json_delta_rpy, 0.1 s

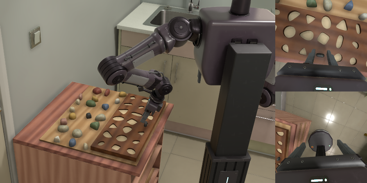R 373 -44 983, 0 0 -100, 0 -100 0, 110. L 199 316 873, 12 36 -92, 95 -31 0, 39. Base. Camera -1308 551 1915, 85 -11 -51, -10 -99 5

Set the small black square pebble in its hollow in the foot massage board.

{"left": {"position": {"x": 4.1, "y": 10.1, "z": 1.7}, "rotation": {"roll": -1.0, "pitch": 0.2, "yaw": 1.2}}}
